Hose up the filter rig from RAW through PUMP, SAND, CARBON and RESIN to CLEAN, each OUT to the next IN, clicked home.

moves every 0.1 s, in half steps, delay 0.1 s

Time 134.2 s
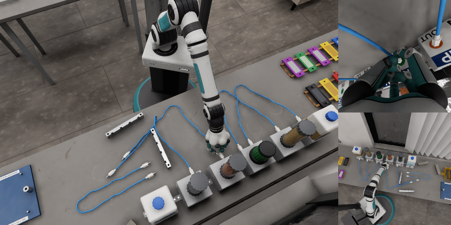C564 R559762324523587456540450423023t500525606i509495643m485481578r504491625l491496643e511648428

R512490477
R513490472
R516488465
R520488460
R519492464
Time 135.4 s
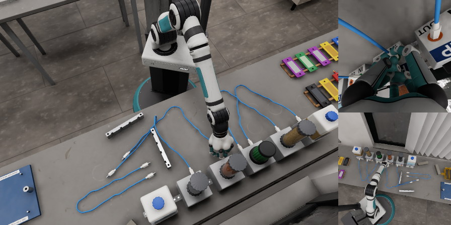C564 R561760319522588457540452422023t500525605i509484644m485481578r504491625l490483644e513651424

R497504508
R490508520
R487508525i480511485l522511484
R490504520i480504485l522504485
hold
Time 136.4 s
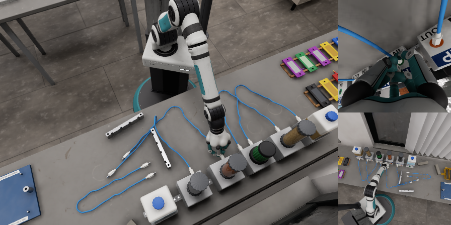C564 R559762323523586455539450423024t500525606i511500641m485481578r504491624l489499642e511648427

Ri510496500l490495500
Ri505497503l496497502
Ri499498504l502499503
Ri495500502l506501502
Ri496500502l504501502
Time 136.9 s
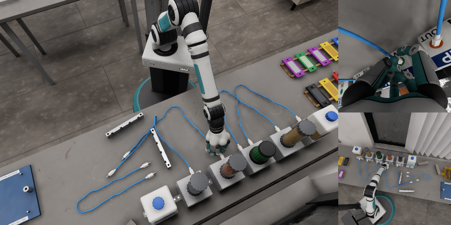C564 R559762324523586455539450423023t500525605i518495645m485481578r504491625l482495645e511648427

Ri497500501
Rl501500501
R499498502
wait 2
R491464516500504500500
R482432531500508500500
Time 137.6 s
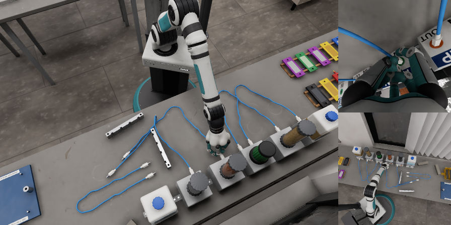C564 R559762324523587455539450423024t500525607i516495646m485481578r505491624l484495646e510647429

R464434555500516500500
R444460566500524500500
R419484542500530500500
R400498508500532500500
R391506486502532501500
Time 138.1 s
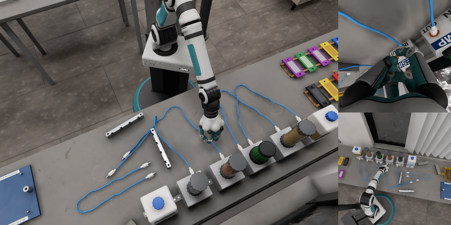C564 R547750335515586451525449418024t500525605i516495646m485481578r504491624l485495646e504639443

R388504479502530501500
R391504476500530500500
R392506475500532500500
R394506471500532500500
R394506471499532502500
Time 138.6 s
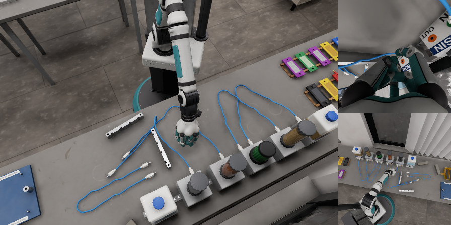C564 R514752328499587450497450413024t500525606i516495646m485481578r505491624l485495646e497639440

R394506471499532502500
R393506470499530502500
R394506469502530501500
R394506469502532501500
R395506470499532502500
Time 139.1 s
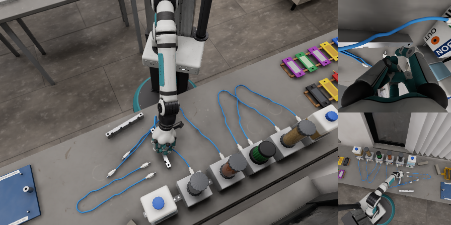C564 R488754320486587452475450417024t500525606i516495646m485481578r504491624l484495646e493642434

R395506470499530502500
R394506469499530502500
R395506467499532502500
R398506469500530500500
R404506471500528500500
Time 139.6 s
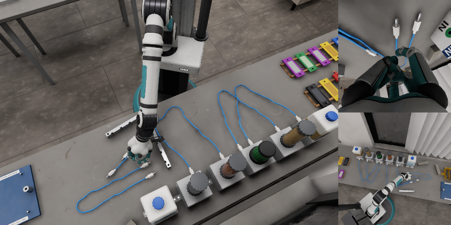C564 R459757311473587458452450427024t500525606i516495646m485481578r505491624l484495646e486648423

R416504475499526502500
R431502479499520502500
R448500486499512502500
R463500490
R481500496
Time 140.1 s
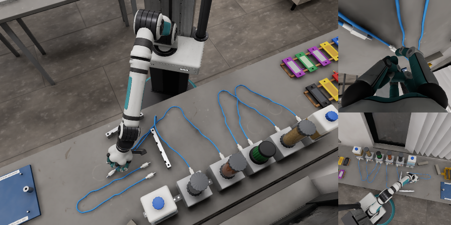C564 R438758305465587465439450438024t500525606i516495646m485481578r504491624l485495646e479656415

hold
R500498503
hold
hold
hold
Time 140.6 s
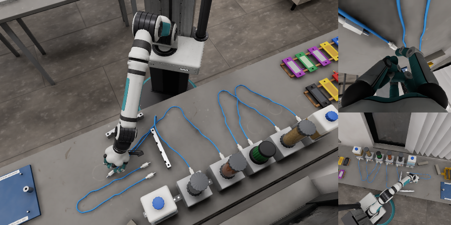C564 R436759304464587465439450439024t500525606i516495646m485481578r504491624l485495646e478656414

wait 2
R499520502498498499500
R497542500498496499500
R497550500
R499540502500498500500
R500528503
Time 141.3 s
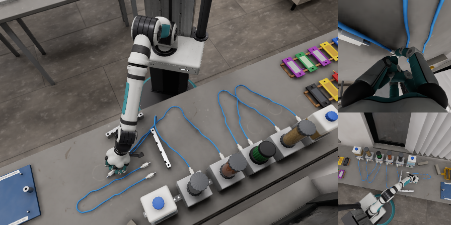C564 R435768304465587464440450438024t500525606i516495646m485481578r505491624l485495646e477660411

R500518503
R500508503
Ri501498501l500498501
Ri502496502l500496502
Ri502495503l500494503
Ri490500499l512499498
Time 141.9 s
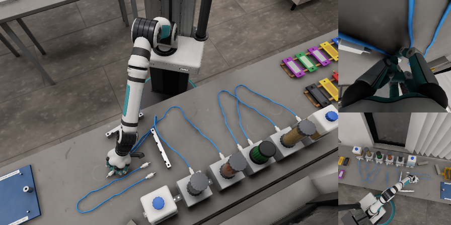C564 R436770304465586463440450438024t500525606i515497646m485481578r505491624l485497646e477660410

Ri478505485l522505485
Ri480505486l519505486
R498504503i486501489l514502490
Rl514499492
Ri487498492l513499492
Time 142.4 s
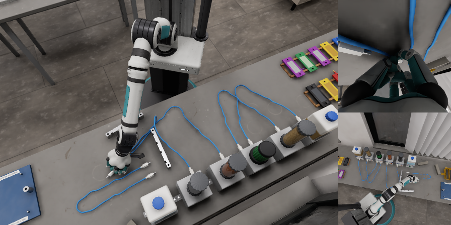C564 R436771304466587464440450438024t500525605i510500643m485481578r504491624l491500643e477661410

hold
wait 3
R506472509500498500500
R515442516500494500500
R527422530498486499500
R537422545498476499500
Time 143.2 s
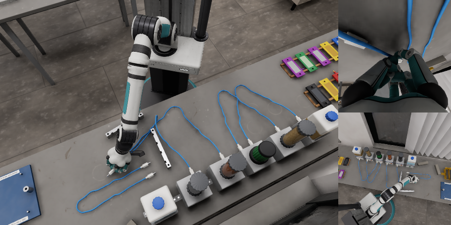C564 R437765305466587463441450436024t500525605i510498644m485481578r504491624l491498643e478657413

R547430555500468500500
R552442561501464498500
R556452562501464498500
R556456562500464500500
R558460563500464500500
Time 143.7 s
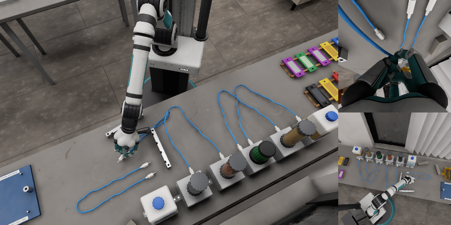C564 R451748319478586455462450422024t500525605i510498644m485481578r504491624l491498644e483642434

R558462563501464498500
R560466560501464498500
R563470556501462498500
R567474554500462500500
R569478551500464500500
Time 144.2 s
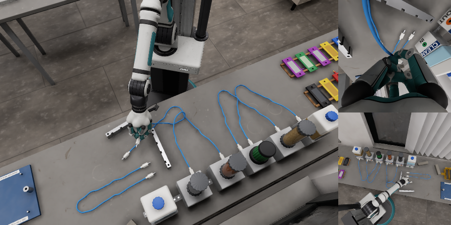C564 R469738337496586450493450414024t500525606i510498644m485481578r505491624l491498644e489634458

R576482549501468498500
R581486545501472498500
R586492542500476500500
R589498538500478500500
R591502535501480498500
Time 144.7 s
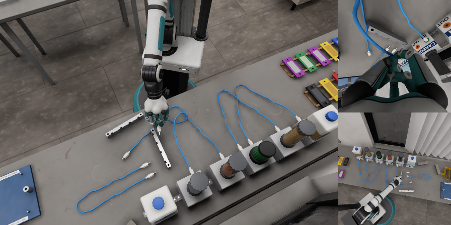C564 R492735349509586450516449415024t500525606i510498644m485481578r505491624l491498644e491633471

R591506532501480498500
R592508531501480498500
R591512528501480498500
R593514526500480497500
R593516526500480497500
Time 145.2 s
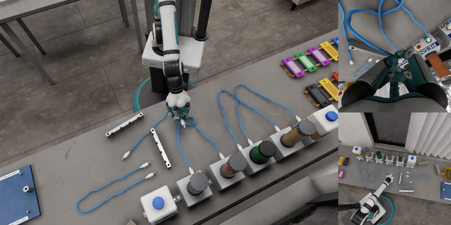C564 R518737357518586453532450420024t500525605i510498644m485481578r504491624l491498644e491633473

R593514526500482500500
R595514526500486500500
R597516527
R599518528
R601518528
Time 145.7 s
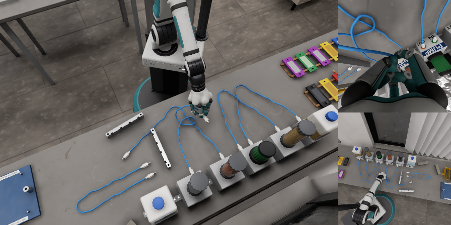C564 R542742363523586455541450424024t500525606i510498644m485481578r505491624l491498644e492633470

R603518529
R600520529501502498500
R601520528
R601520525
R601522525500502497500
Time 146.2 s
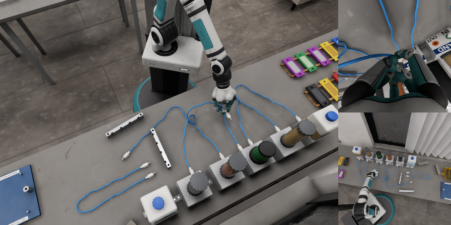C564 R573748371523587456540450423024t500525606i510498644m485481578r505491624l491498644e504635460

R601522522
R601524518501502498500
R600528507501502498500
R595530493
R576530464498502499500
